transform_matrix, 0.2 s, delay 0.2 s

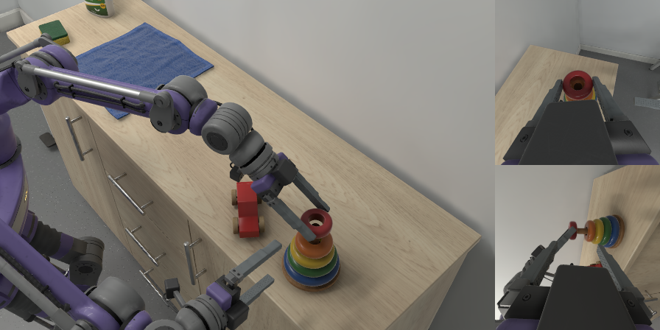R 622 -345 159, 70 68 -19, -14 -13 -98, 80. L 714 -255 158, 65 -37 -67, -50 -87 0, 59. Camera 577 -827 930, 2 68 -73, 100 -5 -2
right matrix: 0.696 -0.137 0.705 0.622 -0.718 -0.130 0.684 -0.345 -0.002 -0.982 -0.189 0.159; gripper: 0.080
left matrix: 0.577 -0.500 0.645 0.714 -0.333 -0.866 -0.374 -0.255 0.746 0.000 -0.666 0.158; gripper: 0.059

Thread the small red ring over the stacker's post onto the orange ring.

right matrix: 0.696 -0.137 0.705 0.622 -0.718 -0.130 0.684 -0.345 -0.002 -0.982 -0.188 0.159
left matrix: 0.578 -0.501 0.644 0.714 -0.334 -0.866 -0.373 -0.255 0.744 0.001 -0.668 0.128; gripper: 0.054
